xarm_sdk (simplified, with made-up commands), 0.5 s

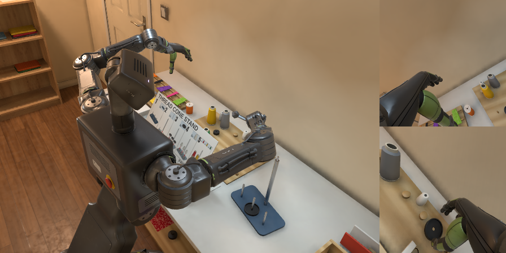R 669 -37 55, -1 0 -100, 98 20 -1, 66, tips 15 6 124, 23 87 125, 6 88 125, -10 40 66, -22 39 59. L 544 372 329, 26 0 -96, -96 1 -26, 96, tips 15 12 123, 21 -106 124, 4 -106 125, -13 -107 122, -28 -104 102. Base. Camera -314 -666 1008, 53 59 -61, 76 -65 2
right.set_servo_cartesian([668.6, -37.2, 55.1, -179.6, 0.2, 101.6])
right.set_gripper_position(586)
right.move_thumb(14.8, 6.2, 124.3)
right.move_index(23.2, 87.0, 125.4)
right.move_middle(6.3, 87.6, 125.4)
right.move_ring(-10.2, 40.3, 65.9)
right.move_little(-21.8, 39.3, 59.2)
left.set_servo_cartesian([543.6, 372.1, 329.3, -164.7, -0.1, -90.3])
left.set_gripper_position(850)
left.move_thumb(15.1, 12.0, 123.1)
left.move_index(21.1, -105.7, 124.2)
left.move_middle(4.0, -106.2, 125.3)
left.move_ring(-12.5, -106.9, 121.5)
left.move_little(-28.1, -104.4, 102.2)
base.move(0.0, 0.0, 0.0)

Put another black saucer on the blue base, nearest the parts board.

right.set_servo_cartesian([668.1, -37.4, 53.1, -180.0, 0.1, 101.5])
right.set_gripper_position(589)
right.move_thumb(14.9, 6.4, 124.1)
right.move_index(23.7, 86.3, 125.4)
right.move_middle(6.3, 87.3, 125.2)
right.move_ring(-10.3, 40.2, 65.3)
right.move_little(-21.3, 39.4, 58.9)
left.set_servo_cartesian([543.2, 371.9, 329.8, -164.6, 0.0, -90.3])
base.move(0.0, -0.1, 0.0)
